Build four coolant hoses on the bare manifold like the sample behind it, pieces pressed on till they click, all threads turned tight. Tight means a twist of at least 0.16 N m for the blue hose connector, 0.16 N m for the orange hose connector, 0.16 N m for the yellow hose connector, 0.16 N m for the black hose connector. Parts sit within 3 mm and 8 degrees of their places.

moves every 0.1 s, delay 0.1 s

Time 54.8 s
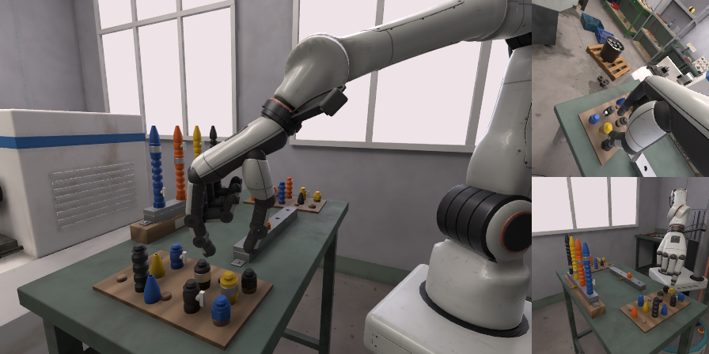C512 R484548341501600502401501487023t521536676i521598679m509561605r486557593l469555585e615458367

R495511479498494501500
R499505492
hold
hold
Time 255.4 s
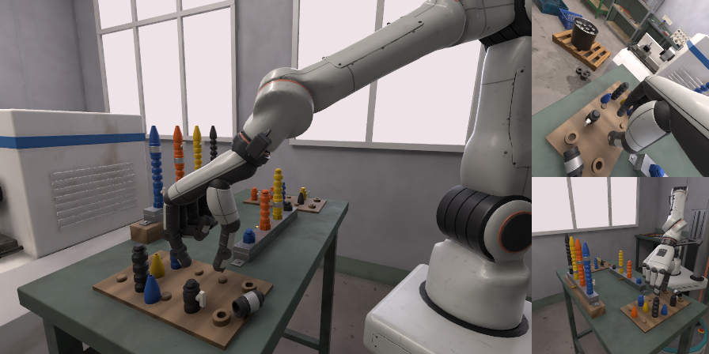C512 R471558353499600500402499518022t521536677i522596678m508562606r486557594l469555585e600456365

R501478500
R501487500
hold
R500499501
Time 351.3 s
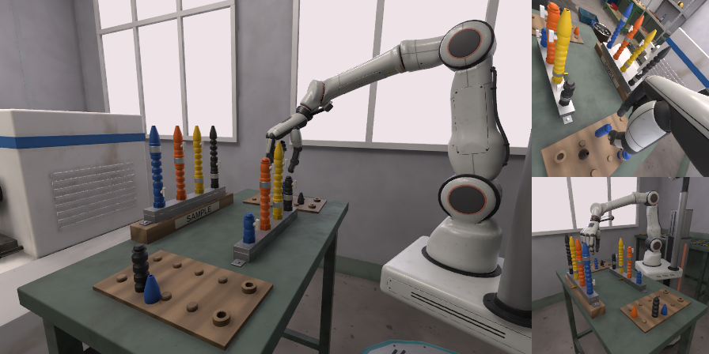C512 R513540475500600500402500480021t522537676i522596678m509562605r486557594l470556584e618457417

R500513499501501500500
R500525499
R501529499
R501524500t500501500i500498500
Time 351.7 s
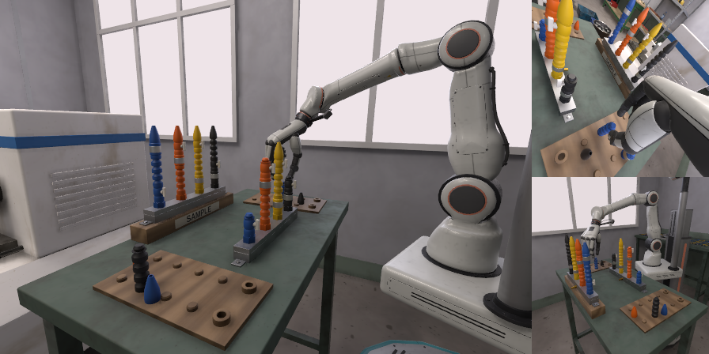C512 R513546475500600501402500480021t522537676i522596678m509562605r486557594l470556584e617457417

R501517500t500503500i500496500
R501512499i500496500
Rt500503501i500495500
R501501499t500503501i500495500
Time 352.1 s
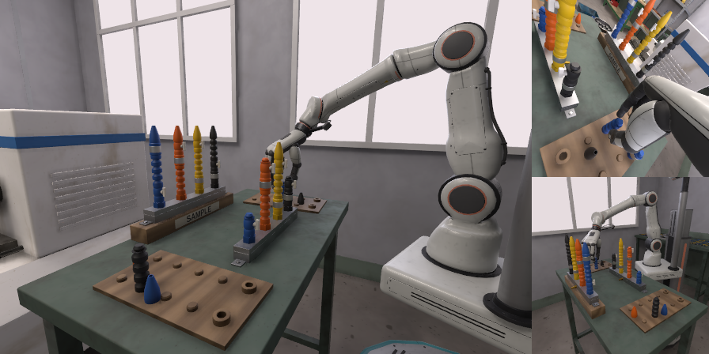C512 R513555475500600501402500480017t522539676i522593678m509562605r486557594l470556584e615458419

Rt500503500i500495500
Rt499505500i500495500
Rt499505500i500495500
Ri500495500
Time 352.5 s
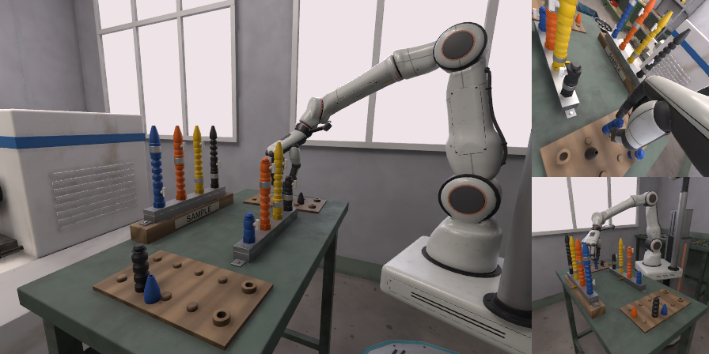C512 R513555475500600501402500480010t521544677i522587678m509562605r486557594l470556584e616458419

R501499500t500502499i500497499
Rt501509497i501491497m500500497r500500497l500500498
Rt502516495i503485495m500499495r500500496l501500496
Rt502518495i503484495r500500496l501501496
Ri503483494m500500495r500500496l501501496
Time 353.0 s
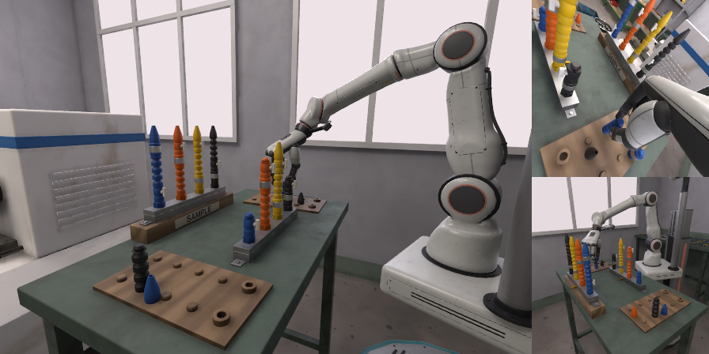C512 R513555475500600501402500480007t521545676i522585678m509562603r486557592l470556583e616458419

Rm500500495r500500496l501501496
Rr500501496
R501499499m500500496r500501496l500501497
Rm500500496r500501496l500501497
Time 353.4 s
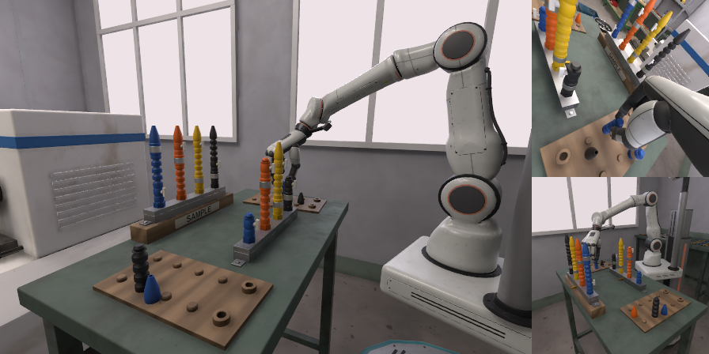C512 R513555475500600501402500480006t521546676i523584678m509562597r486557587l470557578e616458419

hold
Ri502484495m500500496r500501496l500501497
hold
R500492500m500501497r499501498l500501498
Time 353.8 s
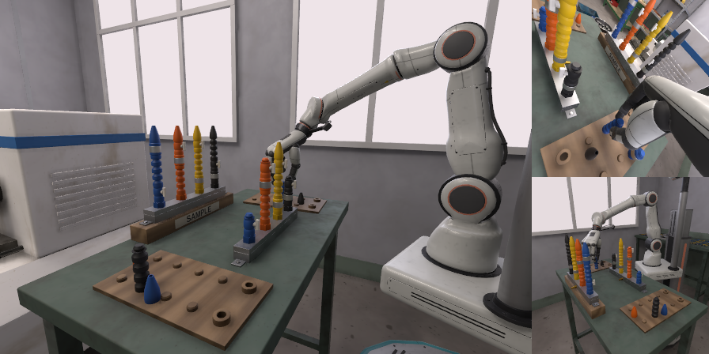C512 R513555475500600501402500480006t521546676i523584678m509562593r486558582l470558574e616458419

R498479499t502517495m500502498r499502498
R490468494
R476465487
R466467480
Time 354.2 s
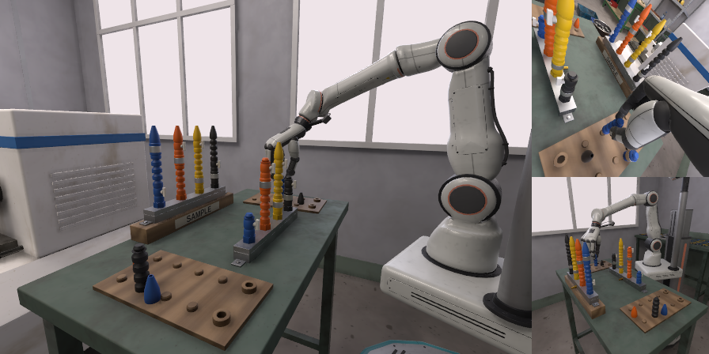C512 R512549475500600501402500480007t521546676i522584678m509563590r486560580l469559572e617457417

R463472474
R464475469
R465478465
R468481461
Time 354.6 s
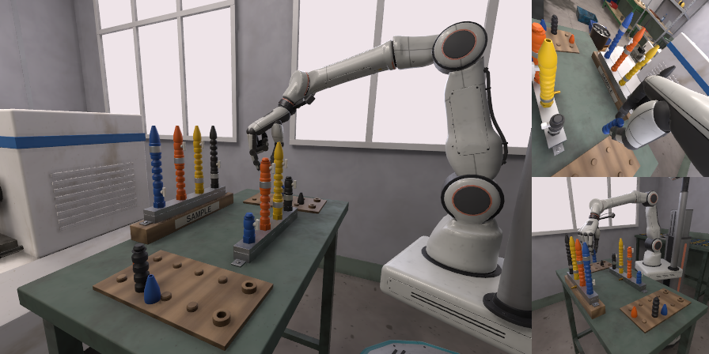C512 R496534463501600501402501480007t522546676i522585678m509564590r486560580l469559572e612458417

R472482458
R476483455
R480484453
R484486449
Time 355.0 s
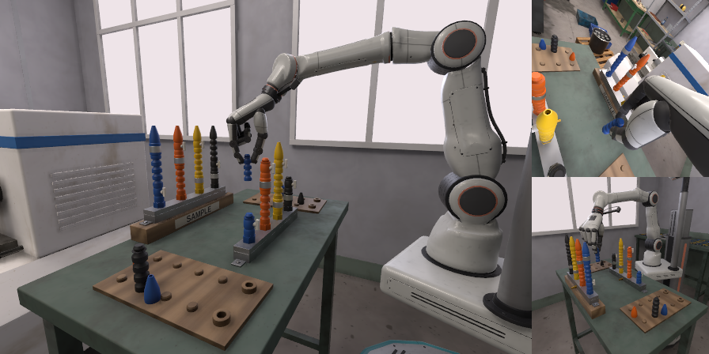C512 R483527445501600501402501480007t522546676i522585678m509564590r486560580l469559572e609458415

R489487448
R495490448
R500492446
R505495446
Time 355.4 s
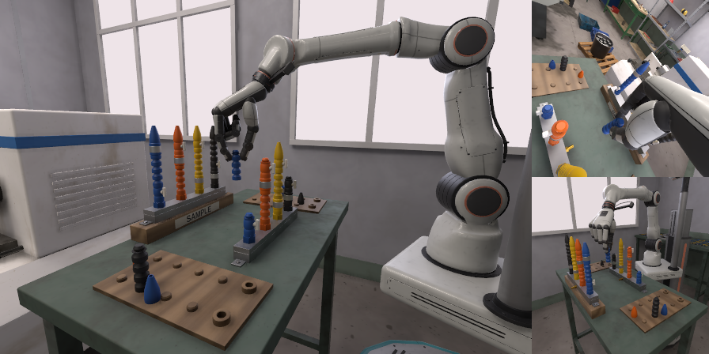C512 R478522422500600501402501480007t522546676i522585678m509564590r486560580l469559572e610458411

R509498447
R515503449
R519509452
R519515460499499500500
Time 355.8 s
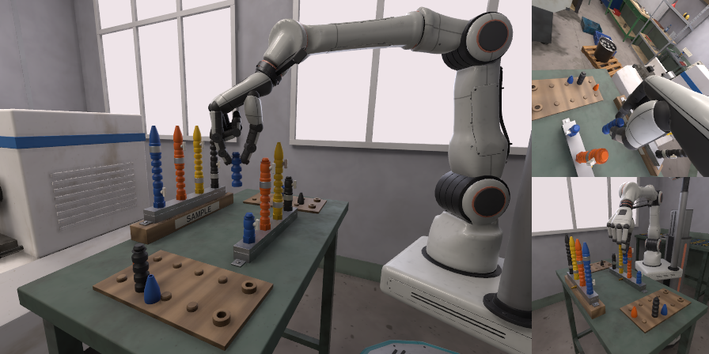C512 R481521398500600501402500480007t522546676i522585678m509564590r486560580l469559572e617457408

R516520473
R511518485
hold
R501501500
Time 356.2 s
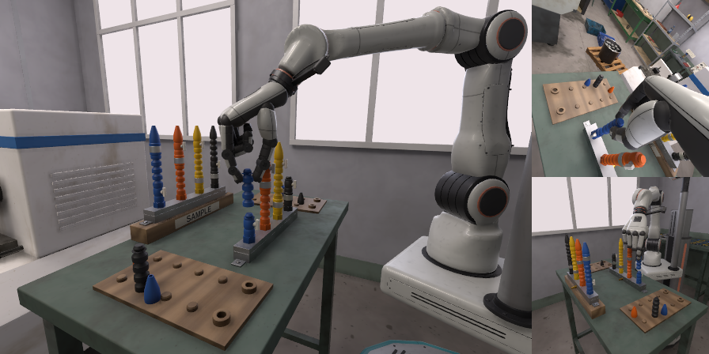C512 R488529385500600501402500480007t522546676i522585678m509564590r486560580l469559572e622456407

hold
hold
hold
hold
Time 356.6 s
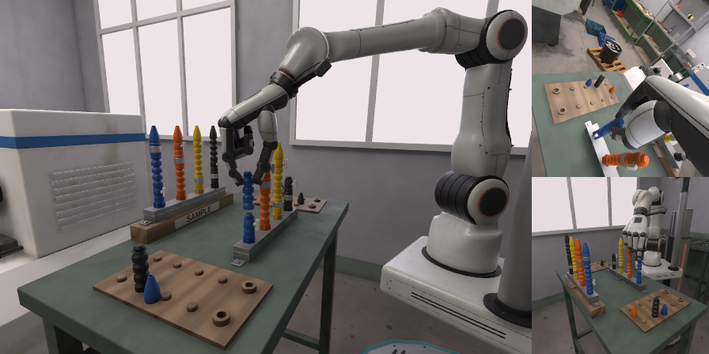C512 R488529385500600501402500480007t522546676i522585678m509564590r486560580l469559572e622456407

R501499501
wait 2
R502504501500500501500
R502508501t502518495i503482494m500500499r500501499
R502509501
R501507501
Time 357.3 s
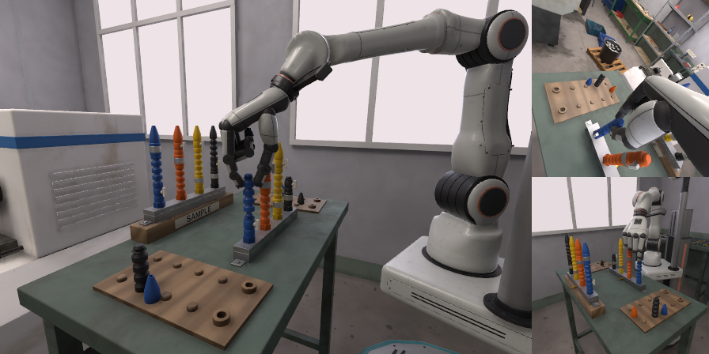C512 R489531385499600501402500480007t522546676i522585678m509564590r486560580l469559572e623456407

R501505501
R501504501t502514496i502486495
R501502500t500505499i500495499
R501501500t500499500i500501500
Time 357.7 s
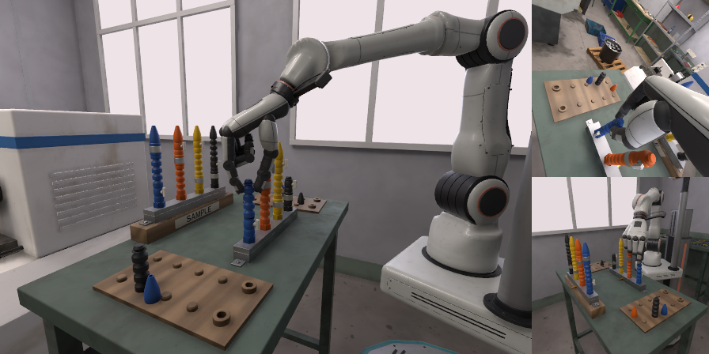C512 R489534386499600501402499480007t522546676i523585678m509564589r486561579l469559572e623456407

Rt500499500i500501500
R501498501t500498500i500502500
R501491501t500498500i500502500
R501484501t500504499i500497499m499498517r500496514l501496512
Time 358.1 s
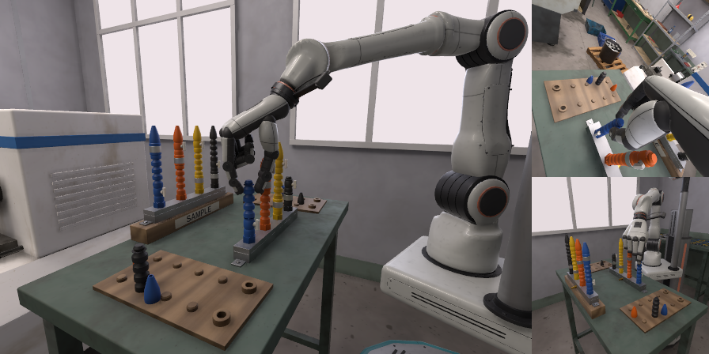C512 R489534386499600501402499480010t522544677i522587678m509564589r486561579l469559572e623456407

R501481500t500511497i501489497m500498514r500497512l501497510
R501482500t501518496i502483495m500499506r500499505l501499505
R501489501t500501501i500501501m500501504r500500504l500500504
Rt500498501i500502501m500500503r500500503l500500502
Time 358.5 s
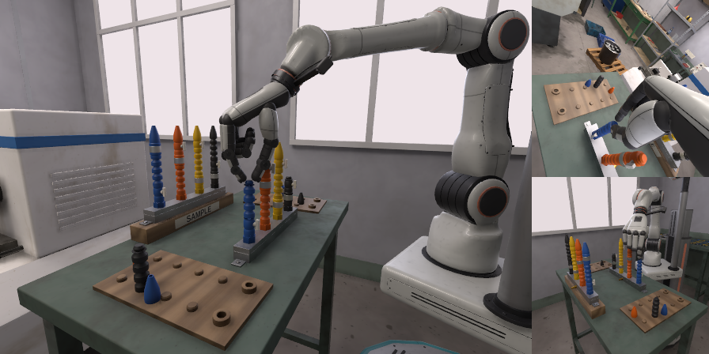C512 R489528385499600500402499480000t522550675i523580677m509562602r486557591l470556582e623456408

Rt499493503i498509503m500500505r500499505l500499504
Rt499499501i499501501
Rt500503501i500499501r500500501
Rt500506500i500496500
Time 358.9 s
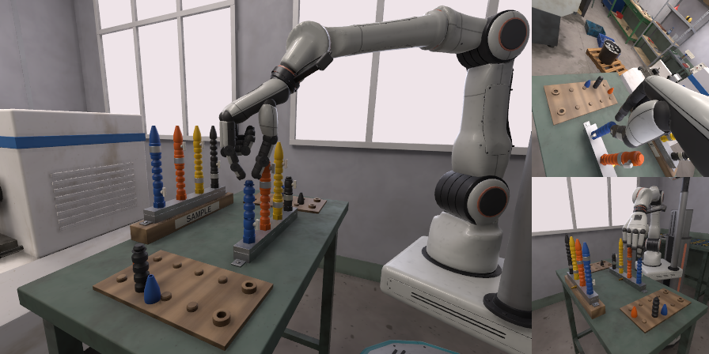C512 R489526386499600501402499480002t521549677i522583678m509562605r486557594l469555585e623456408

Rt500506500i500495500
Rt500505500i501495500
Rt500505500i501495500
Rt500502499i500497499
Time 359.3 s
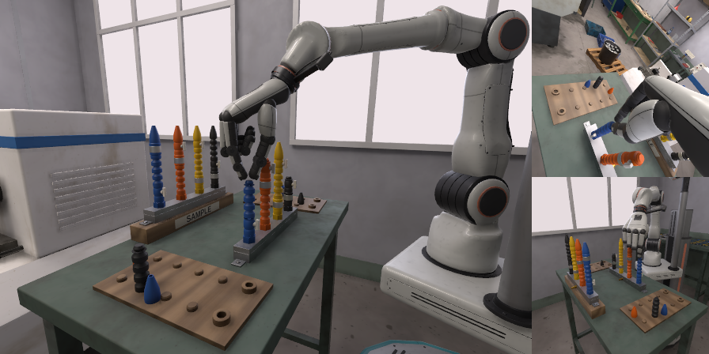C512 R489527386499600501402499480000t521556677i523578678m509562605r486557594l469555585e623456408

Rt500508497i501492497m500500498r500500498l501501498
Rt501509497i502490497m500499495r500500496l501501496
Rt500504499i500496499r500500496
Ri500496499m500500495r500500496l501500496
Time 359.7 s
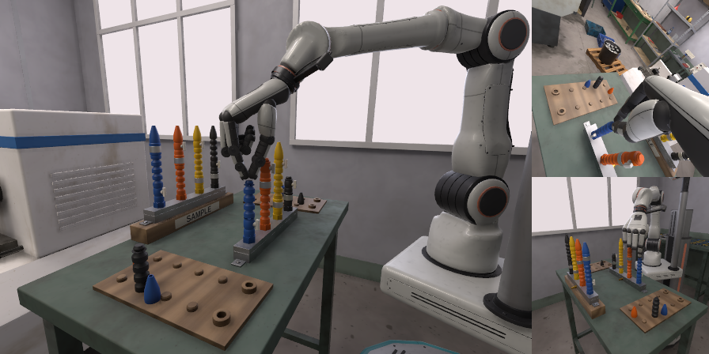C512 R489527386499600501402499480000t521558676i524575678m509561602r486557591l470556582e623456408

Ri500497499m500500496r500500496l500500497
R501502500m500501497r500501497l500501497
R501504499m500501498r500501498
R501506499r499502499
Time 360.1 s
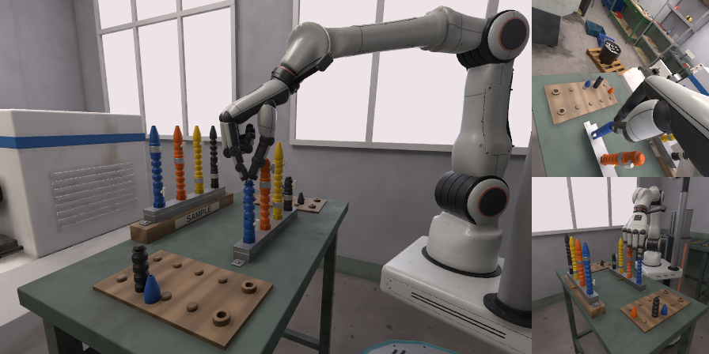C512 R489527386499600501402499480000t521558676i523575678m509562597r486557587l470557578e623456408

R501508500t501506498i501494498
R502511501t501513495i502487495r500501499
R502514501t502519493i503481492m500500497r500501497l500501498
R501517501i503481493m500500496r500501496l500501497
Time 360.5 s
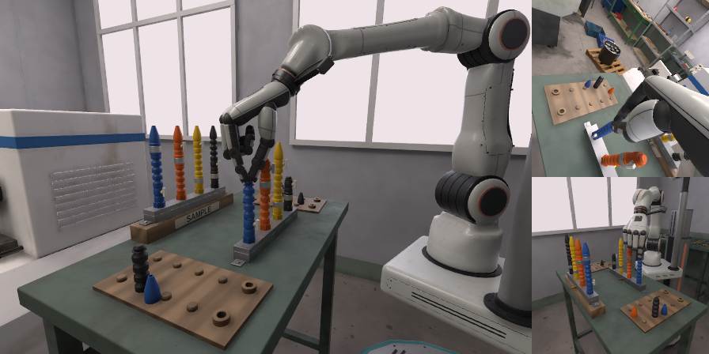C512 R489528385498600500402498480000t521558676i523575678m509562596r486559586l470557578e623456408

R501520501m500500496
R502520501m500501496r500501496l500501497
hold
hold
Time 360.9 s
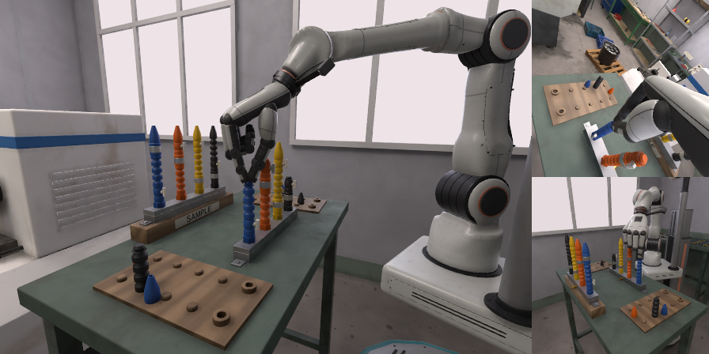C512 R489528385497600500402498480000t521559676i523574678m509563591r486560581l469559574e624456408

R501512500
R501503500i503483493m500500499r499501499l500500499
R498492498500502498500t502509497i502492496m500499503r500500502l501499502
R494482495500504499500t501492500i499509499m500499507r500498509l501497507
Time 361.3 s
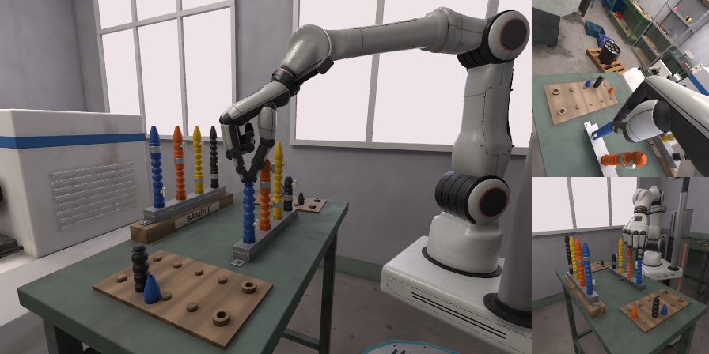C512 R489528385499600501402499480000t521559676i523574678m509564590r486560580l468559573e623456407

R482482486500507500500t501480501i498520500m499500509r500498507l501498507
R470491478500509500500t500479501i497520501m500499506r500498510l500499505
R463502473500511500500m500500503r500499507l500500502
R462507472500512500500m500500503r500498504l500500502
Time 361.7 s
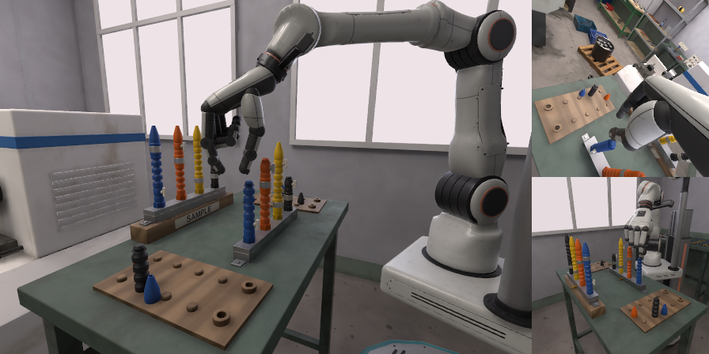C512 R479523378500600500400500492016t521540677i522593678m509562599r486558590l469557580e615457406

R463511472500512500500m500500503r500500502l501500502
R464513473499512501500m499500503l501500502
R464516473499512501500m500500503l501500502
R465517473500511501500m500500503
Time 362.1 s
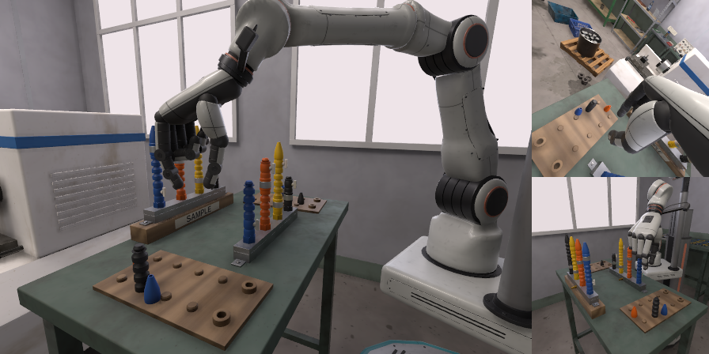C512 R463528365502600500401502510021t521537677i521596678m509562602r486557594l470557582e597462399

R465519473500511501500l500499502
R467520476500511501500m500500502
R475521482500509501500
R485519488500507501500
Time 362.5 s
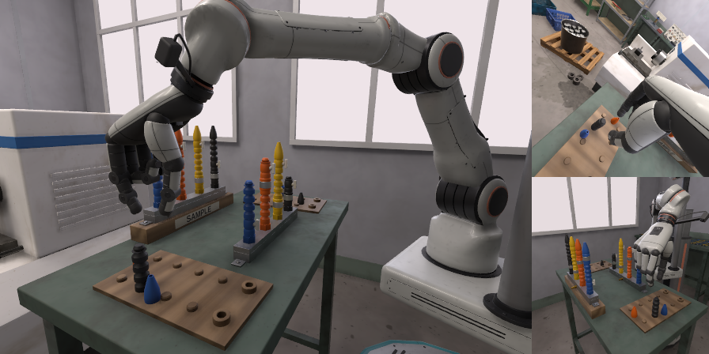C512 R448537354502600499404502527020t521537677i521596678m509562605r486557594l469556584e579473389

R494510494500504501500l501500500
hold
hold
R501499501
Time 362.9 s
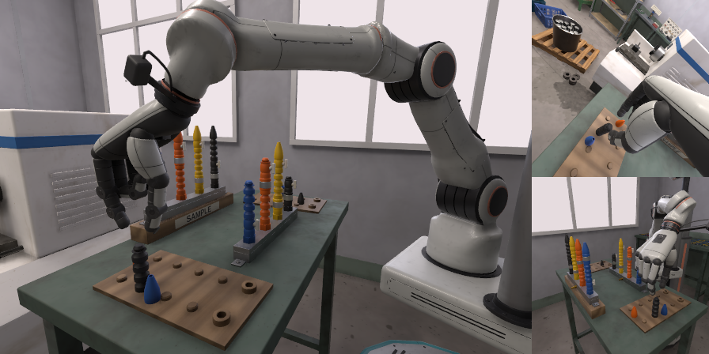C512 R445541351502600500405502531020t521537677i521596678m509562605r486557594l470556584e573478385

R500502501
R500511501500500501500
R500522501500500502500
R501526500
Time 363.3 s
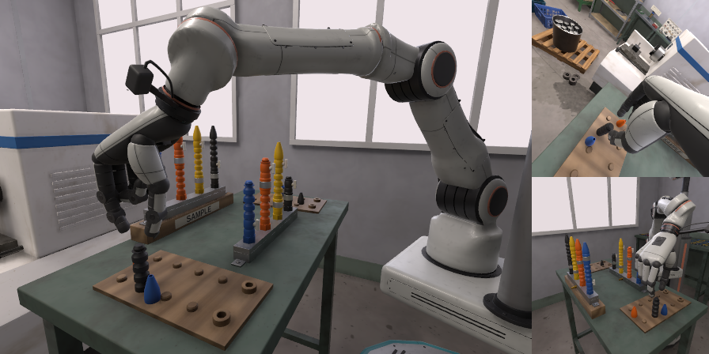C512 R445544351501600500405501531020t521537677i521596678m509562605r486557594l470556584e573478386

R501524500t500503500i500495500
R501517500t500505500i500493500
R501511501t500505500i501493500
R501504501t500505500i501493500
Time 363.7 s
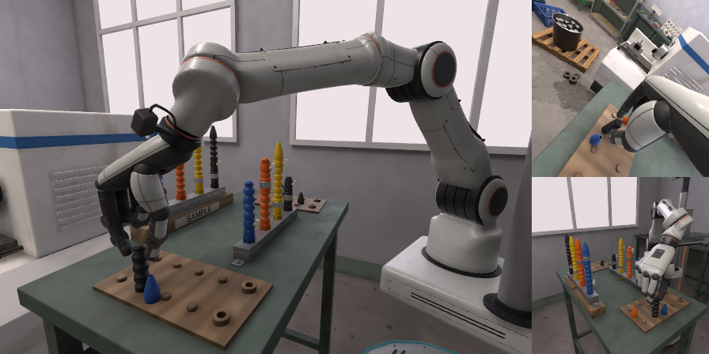C512 R445554351500600500405500531015t521541677i521591679m509562605r486557594l470556584e573478385

Rt500504500i501493500
Rt500504500i501493500
Rt500500499i500497499
Rt500507498i501493497m500500499r500500499l500500499
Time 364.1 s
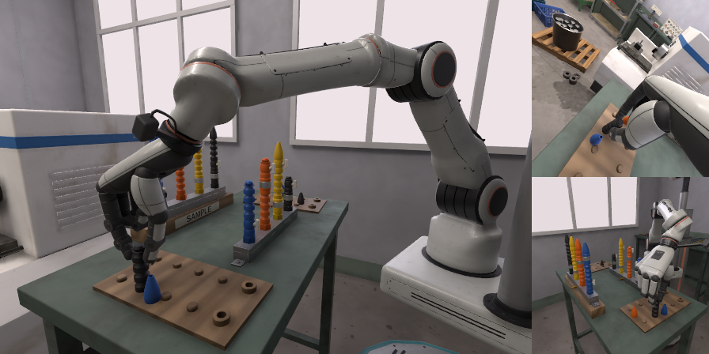C512 R445554351500600500405500531009t521544677i522585679m509562605r486557594l470556584e573478385

Rt501514496i502487495m500499495r500500496l500500496
Rt502519495i503483494l501500496
Rm500500495r500500496l501501496
Rm500500495r500500496l501501496
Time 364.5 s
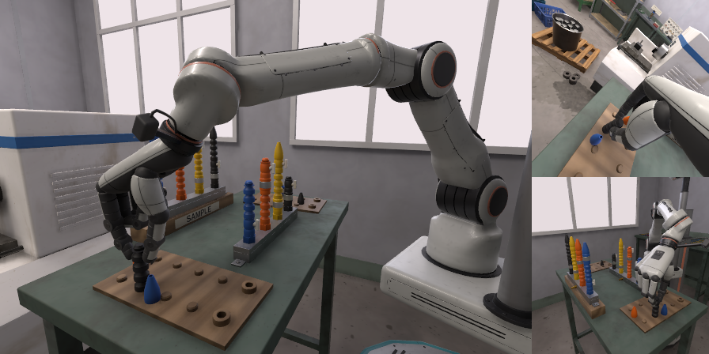C512 R445554351500600500405500531006t522545676i523583678m509561601r486557590l470556581e573478385

Rr500500496
R501497501m500500496r500501496l500501497
R501488504m500500496r500501496l500501497
R500477511
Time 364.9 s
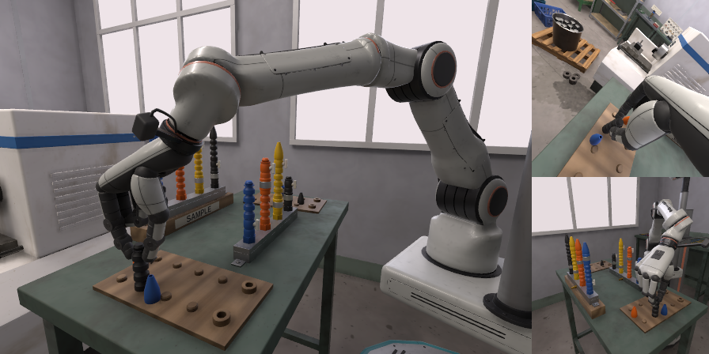C512 R445554352500600500405500531006t522545676i523583678m509562596r486557585l470557577e573478386

R500472527m500500496r499501496l500501497
R502475543m500500496
R506478550500500500500
R509479552m500501497r500502498l500501499
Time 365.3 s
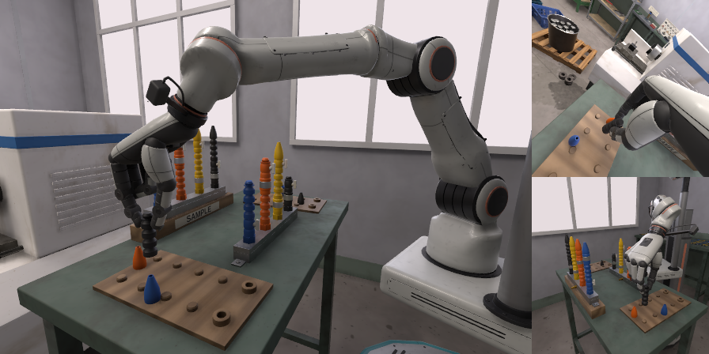C512 R445543365500600500405500531006t522545676i523584678m510562591r486558581l469559573e576474390

R513480551
R517481550
R521481548m500501500r499502499
R524481547
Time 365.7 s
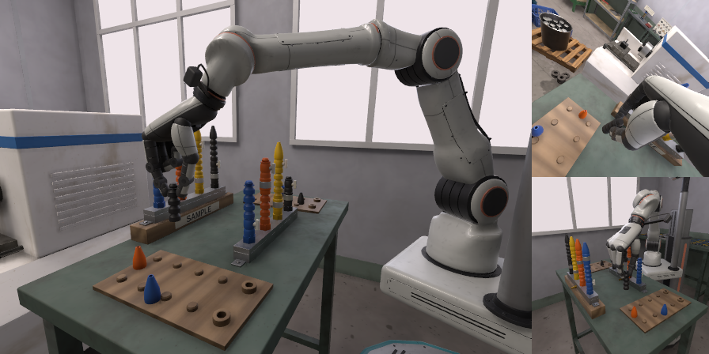C512 R450535387499600499405499531007t522545676i523584678m510563589r486560580l469559573e584468399

R526481546
R529482544501500499500
R533483542
R536483541
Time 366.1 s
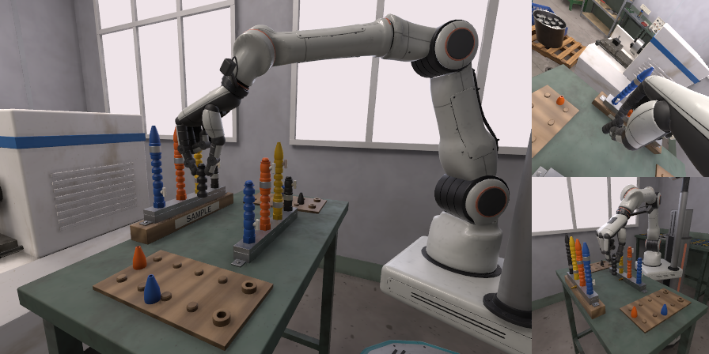C512 R461528407499600500405499531007t522545676i523584678m510564589r485561580l469560573e596462406

R538484539
R540485535
R542487532
R545488530
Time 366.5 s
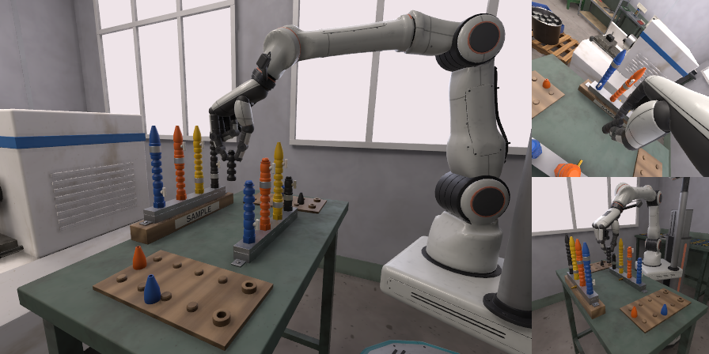C512 R477521424499600500405499531007t522545676i523584678m510564589r485561580l469560573e612457409

R547490527
R550491525
R552494520
R552497516
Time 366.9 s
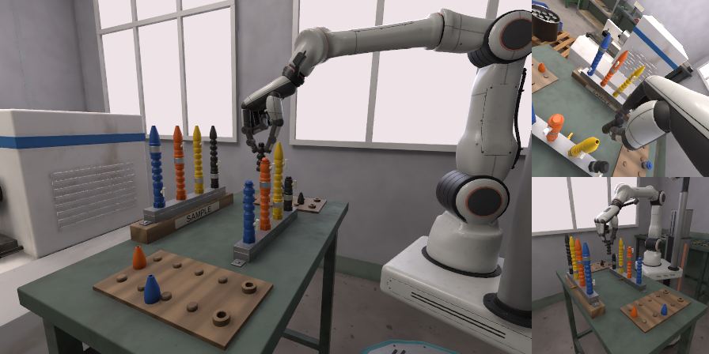C512 R495518434499600500405499531007t522545676i523584678m510564589r485561580l469560573e630456407

R545503511
R534507506
R518506502
R506502500
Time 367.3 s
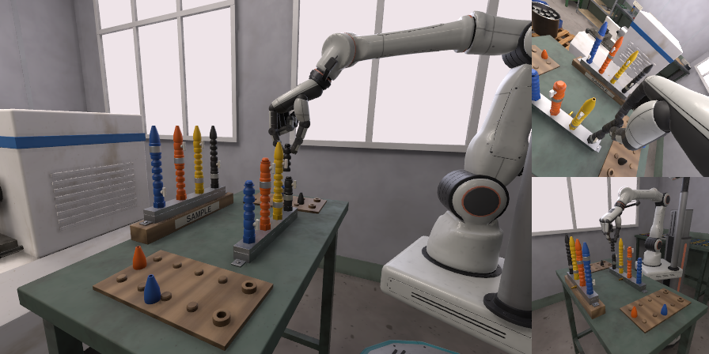C512 R515519440499600500405499531007t522545676i523584678m510564589r485561580l469560573e645458402

hold
hold
hold
R501504500
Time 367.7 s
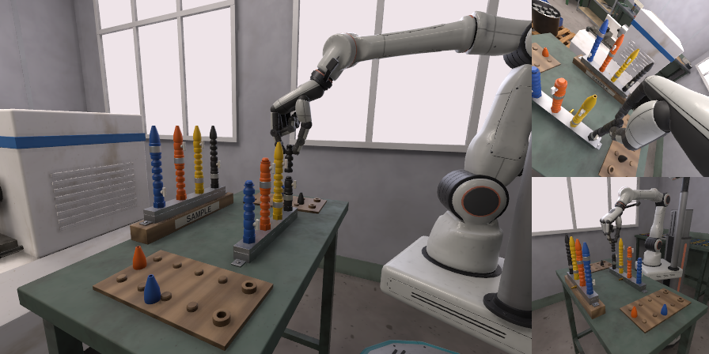C512 R515519440500600500405500531007t522545676i523584678m510564589r485561580l469560573e646459401

R501509500t502518494
R501510500
R501507501
R501505501
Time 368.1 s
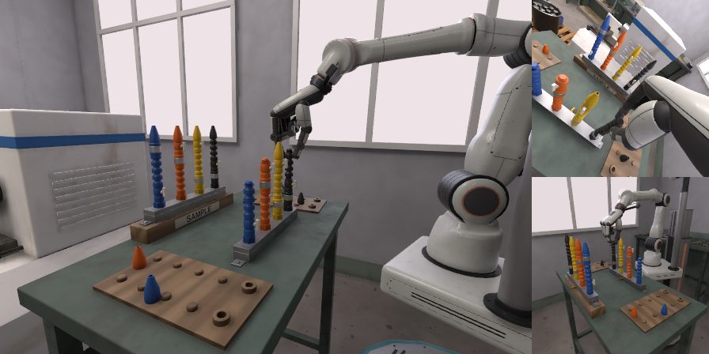C512 R515522440500600501405500531007t522546676i523584678m510564589r485561580l469560573e646459402

R501504500t502513497i502487496
R501503500t500504499i500495499
Rt500499500i500501500
Rt500499500i500501500
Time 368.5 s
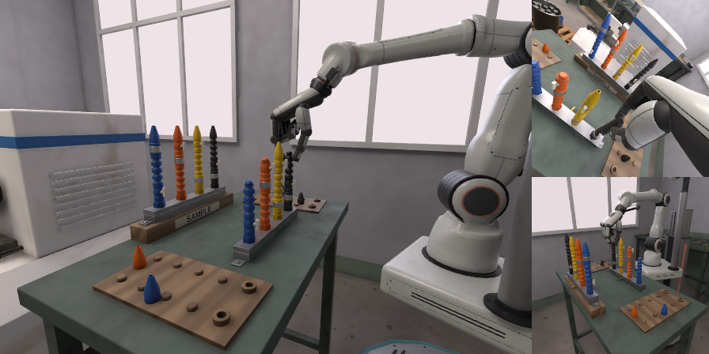C512 R515524440500600500405500531008t522545676i522584678m510564589r485561580l469560573e646459401

R500497500t500498500i500502500
R500491500t500498500i500502500
R501485500t500502500i500497499m499498516r501496514l501496512
R501482500t500510498i501489497m499498513r501496511l501496510
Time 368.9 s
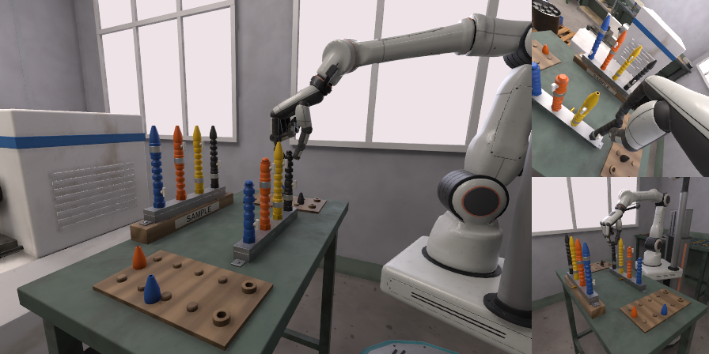C512 R515522440500600501405500531012t522542676i523587678m510564590r485561580l469559573e646459401

R501482500t501517496i502483495m499499506r500498505l501498504
R501489500t499502501i499502501m500501505r500500504l501500503
Rt499497501i499504501m500500503r500500503
Rt500502500i500499500m500500501r500500501l500500501
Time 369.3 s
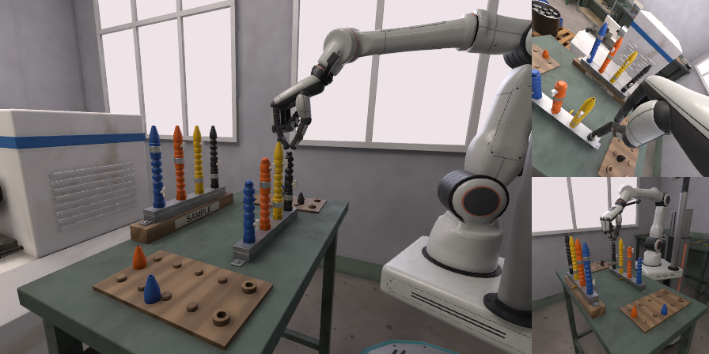C512 R515516440500600501405500531000t522552675i523578676m509562603r486557591l470556582e646459401

Rt500501501i500501501m500500501r500500502l500500501
Rt500502501i500501502l500500501
Rt500501502i500501502
Rt500504500i500497500m500500501
